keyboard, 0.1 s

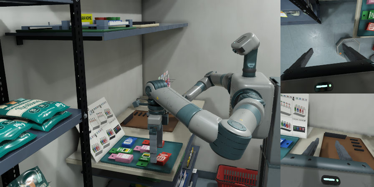R 62 661 1904, -88 39 29, 32 0 95, 72. L 59 520 1015, 0 100 0, 23 0 97, 128. Base. Camera 788, 0 26 96, 100 2 0

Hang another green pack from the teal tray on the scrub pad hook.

R> a11 f4 s22 k2 l6
